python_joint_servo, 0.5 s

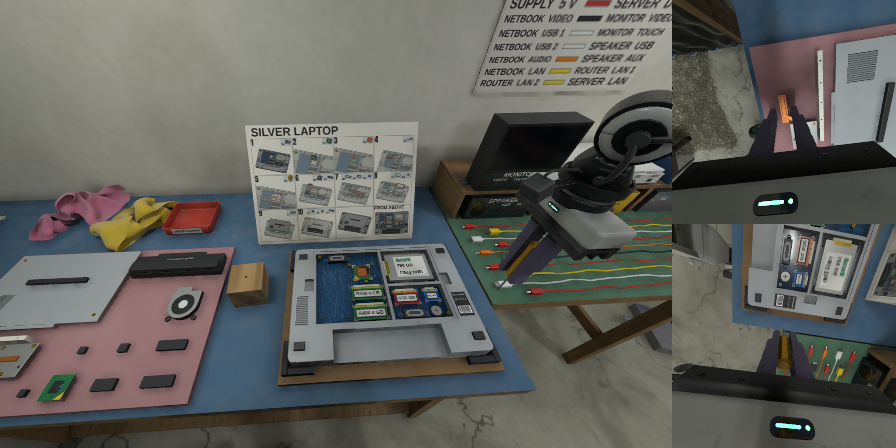R joints 124 65 -123 115 -78 83 132, 400 -316 965, 0 0 -100, 100 6 0, 17. L joints 100 108 -106 88 -93 84 -106, 251 660 875, 0 0 -100, 100 6 0, 26. Torso joints 360. Base. Head 0 45. Camera 151 0 1332, 71 0 -71, 0 -100 0
right.servo_j([2.163, 1.133, -2.148, 2.011, -1.363, 1.444, 2.302])
right.gripper.move(0.017)
left.servo_j([1.752, 1.880, -1.845, 1.535, -1.623, 1.467, -1.844])
left.gripper.move(0.026)
torso.move(0.360)
base.move(0.000, 0.000, 0.000)
head.move(-0.001, 0.785)

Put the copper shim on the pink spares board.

right.gripper.move(0.000)
left.servo_j([1.796, 1.891, -1.766, 1.783, -1.639, 1.600, -1.472])
